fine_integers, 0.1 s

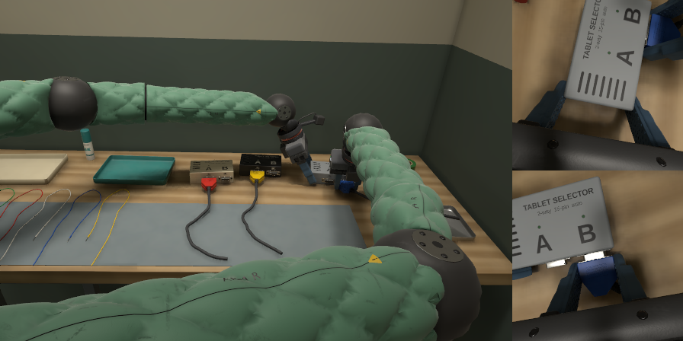R 1065 -257 870, 34 19 -92, 48 -88 0, 39. L 1069 -148 870, 24 -43 -87, -88 -48 0, 70. Camera 218 -527 1399, 72 48 -50, 57 -82 3
106475,-25677,87027,-28946,-7370,-5876,3903,106903,-14820,86968,24153,-14347,6398,6980

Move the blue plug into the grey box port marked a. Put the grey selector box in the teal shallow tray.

106130,-25879,87002,-28983,-7393,-5820,35,106957,-14784,87000,24207,-14268,6402,5964
